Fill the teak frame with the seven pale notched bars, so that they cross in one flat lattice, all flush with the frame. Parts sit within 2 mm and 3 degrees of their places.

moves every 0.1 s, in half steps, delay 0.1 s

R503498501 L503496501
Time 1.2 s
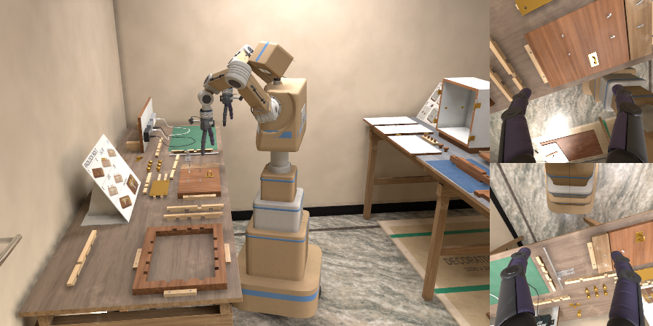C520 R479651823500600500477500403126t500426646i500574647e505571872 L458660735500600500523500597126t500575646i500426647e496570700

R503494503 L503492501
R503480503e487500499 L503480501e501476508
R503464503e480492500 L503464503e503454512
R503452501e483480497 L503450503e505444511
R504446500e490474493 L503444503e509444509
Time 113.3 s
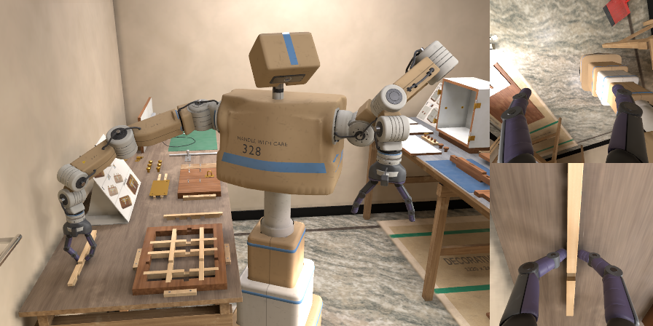C520 R358708580500600500600500508013t500486646i500516647e396612610 L593635515500600500406500535126t500575646i500426647e630541552

Rt500512494i500481492
Rt500524486i500465479
Rt500531480i500456469
hold
hold
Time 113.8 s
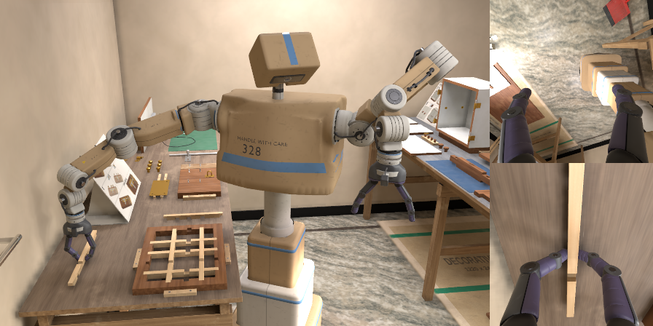C520 R358708580500600500600500508009t500489645i500514646e396612610 L593635515500600500406500535126t500575646i500426647e630541552

R503482503t500529482
R505464502
R511438500500498500500e482454523
R522420495500496500500
R551422481499492498500
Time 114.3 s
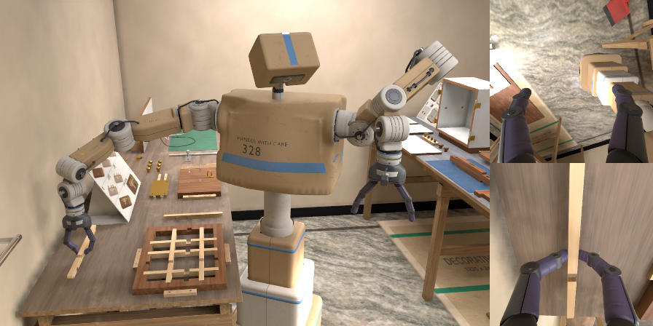C520 R360697579499600499600501510009t500489645i500515646e393604616 L593635515500600500406500535126t500575646i500426647e630541552

R579440466499488498500
R599462457502484499500
R604480453502484499500e504488480
R608492451501484497500e508488464
R607496454501484497500e512486453
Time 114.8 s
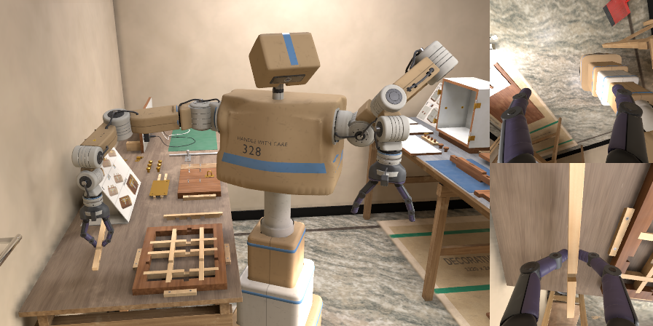C520 R384689568499600500597501523009t500489645i500515646e392598617 L593635515500600500406500535126t500575646i500426647e630541552

R599498457499484498500e513490450
R588498462499486498500e515500456
R565496475500490500500e513502461
R541494484500492500500e511500475
R521496493
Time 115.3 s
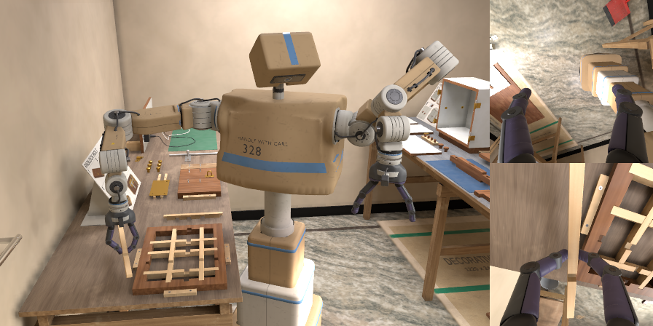C520 R403688559499600500594501534009t500489645i500515646e395597607 L593635515500600500406500535126t500575646i500426647e630541552

hold
R501496502499500498500
hold
Rt500528483i500456469
B499503493
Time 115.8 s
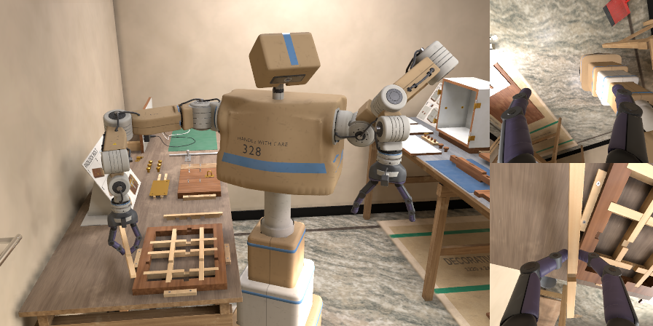C520 R404689559500600499594500534009t500489645i500515646e395597607 L593635515500600500406500535126t500575646i500426647e630541552

B497508479
B496513465
B494518452
B492522441
B491526433
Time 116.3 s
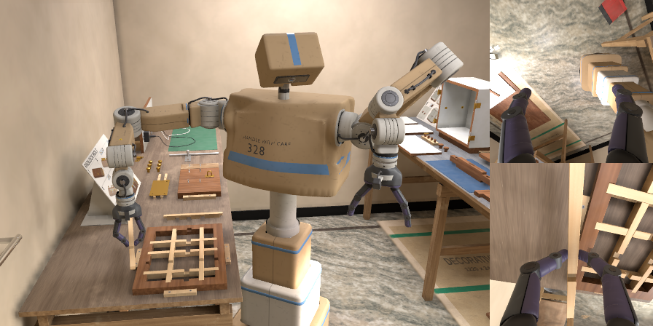C520 R405689577500600499598500521009t500489645i500514646e404597626 L587635507500600500412500548126t500575646i500426647e629541539

B491528427
B492528426
B491528426
B492526433
B493523440
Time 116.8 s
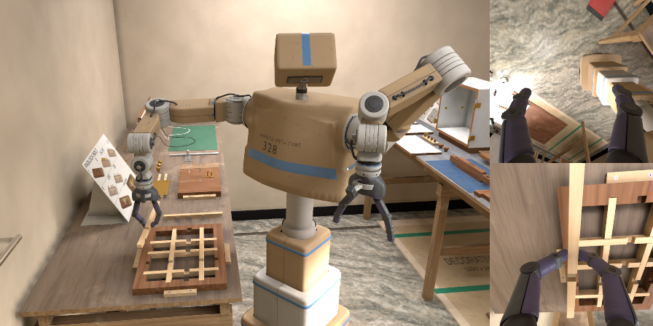C520 R415689609500600499600500494009t500489645i500514646e426597657 L572635494500600500428500569126t500575646i500426647e620541514

B494518451
B495513464
B497508478
hold
R501498502
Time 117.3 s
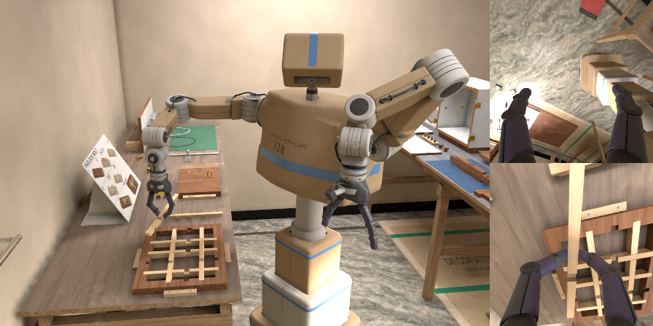C520 R422688622500600499599500483009t500489645i500514646e438597668 L564635490500600500436500577126t500575646i500426647e614541504

hold
hold
hold
R509496491500498500500
R517496479500496500500
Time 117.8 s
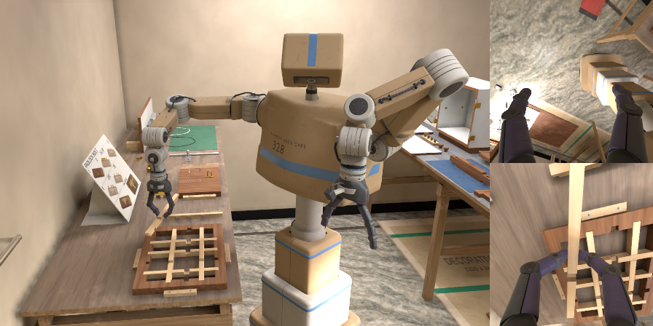C520 R422689621500600499599500483009t500489645i500514646e438597668 L564635490500600500436500577126t500575646i500426647e614541504

R532498459500492500500
R544498441500490500500
R554498425500488500500e498492427
R561498416500486500500e504488417
R561496416501484502500e510496414
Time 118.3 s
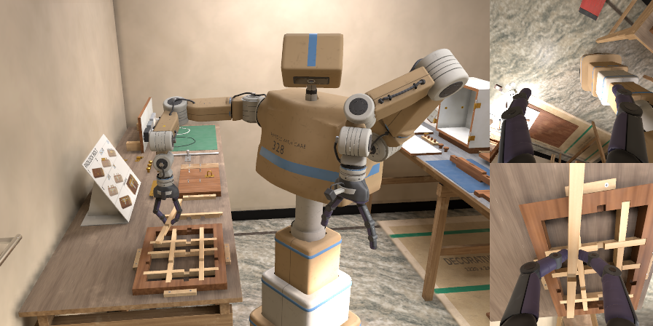C520 R433689605500600500600500493009t500489645i500514646e437597653 L564635490500600500436500577126t500575646i500426647e614541504

R564498414501484502500e515504408
R563506417500484500500e521510410
R558516419498486501500t500528484i500456468e526514412
R546534437498488501500
R536546453498492501500
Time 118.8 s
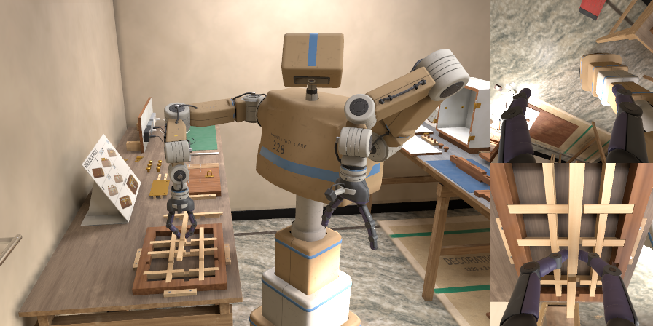C520 R448693583499600500600501507009t500489645i500514646e443600630 L564635490500600500436500577126t500575646i500426647e614541504

R517542479498496501500
R506530495
R500514504
hold
hold
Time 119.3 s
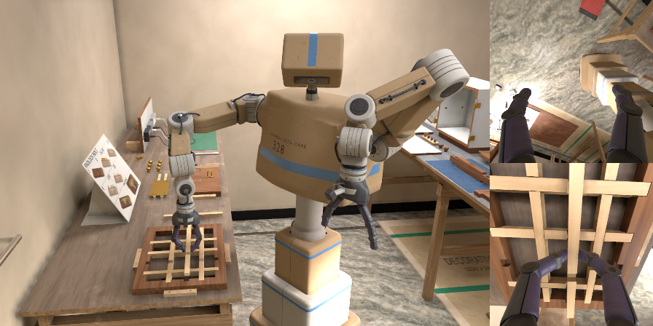C520 R450700580499600500600501509009t500489645i500514646e445605626 L564635490500600500436500577126t500575646i500426647e614541504

hold
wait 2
R501498506
R499498507
hold
hold
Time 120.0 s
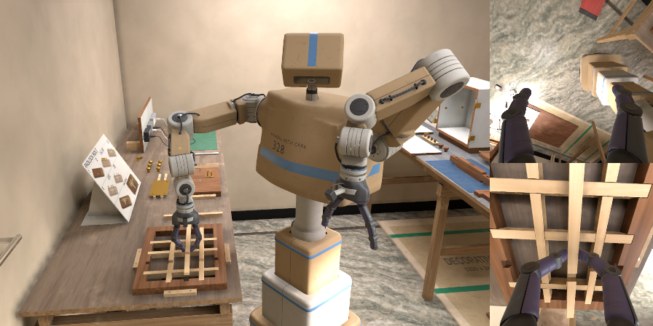C520 R450700580499600499600501508009t500489645i500514646e445605627 L564635490500600500436500577126t500575646i500426647e614541504

R502498504
hold
R501500502503500501500
R501506502504502500500
R501510502
R501512502
R501510502
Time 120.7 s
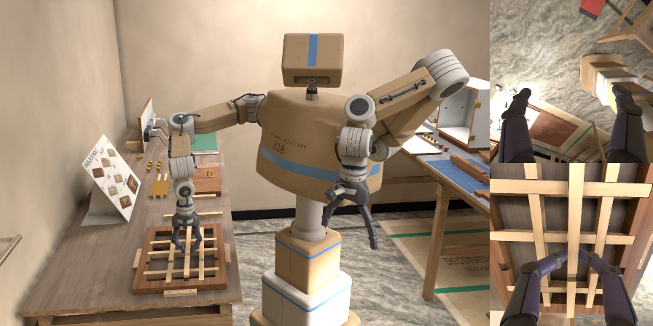C520 R450702580499600502600501507009t500489645i500514646e446606625 L564635490500600500436500577126t500575646i500426647e614541504

R498508501
R496506502500500500500
R499504503
R502502504
R501500506
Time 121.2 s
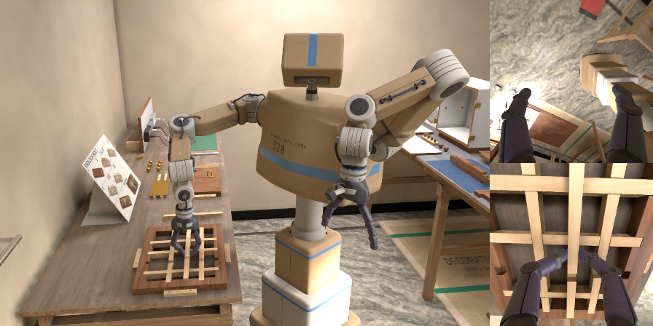C520 R449705580499600502600501508009t500489645i500514646e446608625 L564635490500600500436500577126t500575646i500426647e614541504

R501500506
R502500505
R504500505
R505502502
R503504501
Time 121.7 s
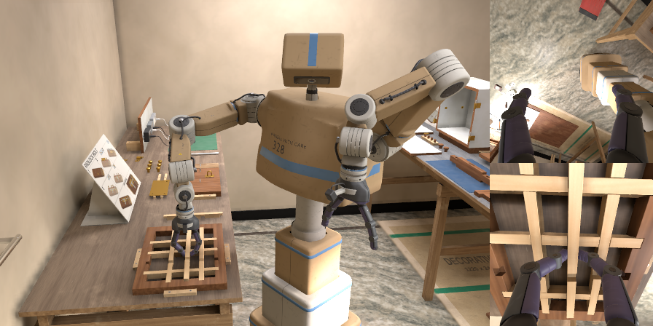C520 R450705580499600502600501508009t500489645i500514646e446608625 L564635490500600500436500577126t500575646i500426647e614541504

R500504500501500497500
R498502501500500496500
R496500502500500496500
R497500503500500496500
R500500504
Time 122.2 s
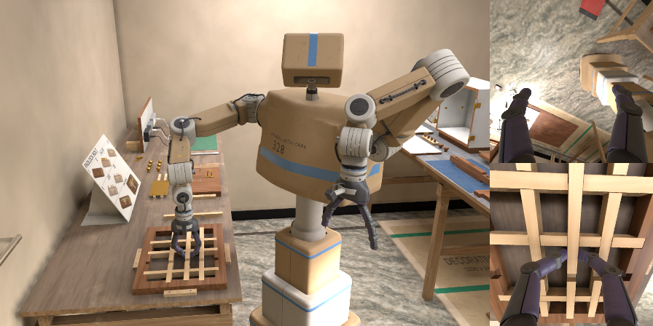C520 R449707580502600502600498507009t500489645i500514645e447609624 L564635490500600500436500577126t500575646i500426647e614541504

R501502506499500498500
R502502504
R502502504
hold
hold
